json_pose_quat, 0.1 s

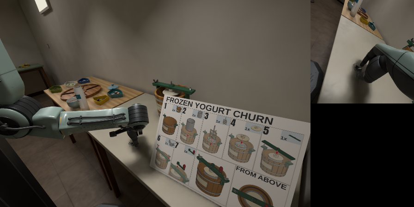R 376 88 23, 0 8 -100, 7 99 8, 11, tips 20 35 148, 21 78 150, 8 52 89, -13 48 80. Base. Camera 303 -475 505, 30 84 -46, 92 -38 -10
{"arm": {"position": [0.376, 0.088, 0.023], "rotation": [0.001, 0.037, 0.999, 0.039], "gripper": 0.011, "thumb": [0.020, 0.035, 0.148], "index": [0.021, 0.078, 0.150], "middle": [0.008, 0.052, 0.089], "ring": [-0.013, 0.048, 0.080]}, "base": [0.000, 0.000, 0.000]}

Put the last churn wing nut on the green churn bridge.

{"arm": {"gripper": 0.007, "thumb": [0.020, 0.037, 0.148], "index": [0.021, 0.073, 0.150], "middle": [0.008, 0.053, 0.090]}}
